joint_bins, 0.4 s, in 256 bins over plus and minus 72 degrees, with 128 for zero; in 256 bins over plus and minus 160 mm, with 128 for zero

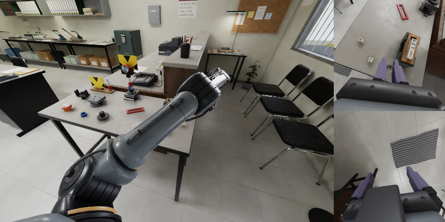R joints 90 0 -109 81 -71 4 -153, 462 46 707, 0 1 -100, -59 -81 -1, 94. L joints 119 15 135 54 -19 89 100, 450 661 992, -57 20 -80, 33 94 0, 19. Torso joints 245. Base. Head 77 37. Camera 180 84 1393, 18 78 -61, 97 -22 0

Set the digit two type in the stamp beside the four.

128 128 128 128 128 128 128 255 133 138 117 132 136 111 112 0 128 128 128 128 128 128
